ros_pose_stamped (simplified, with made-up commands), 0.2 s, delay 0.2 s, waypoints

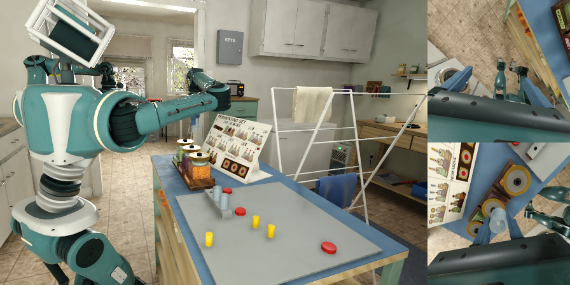R 499 -170 272, -1 0 -100, -98 -20 1, 32. L 352 221 288, 0 0 -100, 0 -100 0, 110. Base. Camera -436 -784 469, 85 46 -25, 49 -87 3
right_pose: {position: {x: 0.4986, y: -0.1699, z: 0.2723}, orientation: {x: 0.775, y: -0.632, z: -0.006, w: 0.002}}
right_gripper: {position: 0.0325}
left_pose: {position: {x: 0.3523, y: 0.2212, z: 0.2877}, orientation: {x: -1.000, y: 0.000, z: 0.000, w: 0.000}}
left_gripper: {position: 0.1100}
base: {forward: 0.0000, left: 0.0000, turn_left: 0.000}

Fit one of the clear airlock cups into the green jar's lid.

right_pose: {position: {x: 0.5691, y: -0.0894, z: 0.2458}, orientation: {x: 0.903, y: -0.429, z: -0.002, w: -0.004}}
right_gripper: {position: 0.0000}
left_pose: {position: {x: 0.3520, y: 0.2209, z: 0.2879}, orientation: {x: -1.000, y: 0.000, z: 0.000, w: 0.000}}
base: {forward: -0.0003, left: -0.0003, turn_left: 0.000}
